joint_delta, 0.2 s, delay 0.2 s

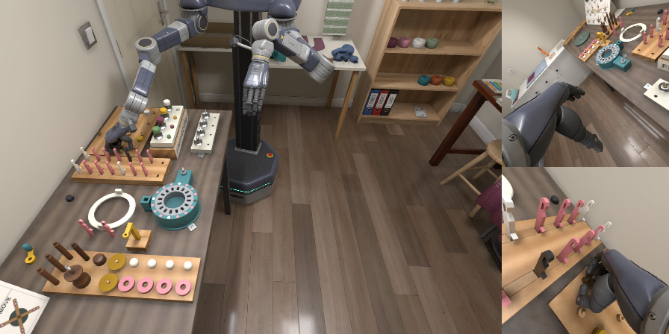R joints 16 80 -97 30 53 -68 82, 718 -303 863, 0 0 -100, 56 -83 0, 11, tips 17 28 106, 17 66 107, 6 44 73, -10 40 66, -21 39 59. L joints 41 82 -56 94 56 -97 38, 560 204 1097, 0 0 -100, -100 0 0, 96, tips 15 12 123, 21 -106 124, 4 -106 125, -13 -107 122, -28 -104 102. Torso joints 566. Base. Camera 1361 421 1629, -67 -18 -72, -27 96 1

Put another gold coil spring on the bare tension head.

R503500499506498499503502t500499501i500501500m500500501r500500500l500500500 B500500500
